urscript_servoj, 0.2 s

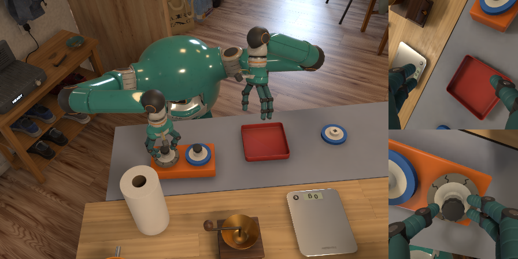R joints 150 65 -87 100 -59 97 -33, 471 -120 1003, -1 0 -100, 18 -98 0, 39, tips 0 -29 146, 12 27 146, -12 27 146. L joints 127 82 -38 116 -78 105 -97, 473 201 1105, 50 -17 -85, -85 -29 -45, 108, tips 0 63 145, 12 -62 147, -12 -62 147. Torso joints 317. Base. Camera 1276 -93 1980, -66 7 -75, 20 98 -9
servoj([2.6176, 1.1396, -1.5238, 1.7456, -1.0257, 1.6886, -0.5781]) # right
rq_move(176) # right
set_thumb([0.000, -0.029, 0.146]) # right
set_index([0.012, 0.027, 0.146]) # right
set_middle([-0.012, 0.027, 0.146]) # right
servoj([2.2112, 1.4325, -0.6627, 2.0193, -1.3659, 1.8269, -1.6949]) # left
rq_move(37) # left
set_thumb([0.000, 0.063, 0.145]) # left
set_index([0.012, -0.062, 0.147]) # left
set_middle([-0.012, -0.062, 0.147]) # left
set_torso([0.317])
set_base([0.000, 0.000, 0.0000])

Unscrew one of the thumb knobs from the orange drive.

servoj([2.6653, 1.1390, -1.5928, 1.7473, -1.0058, 1.6567, -0.0994]) # right
set_index([0.012, 0.028, 0.146]) # right
set_middle([-0.012, 0.026, 0.146]) # right
servoj([2.2090, 1.4330, -0.6633, 2.0202, -1.3668, 1.8251, -1.6950]) # left
set_thumb([0.000, 0.064, 0.146]) # left
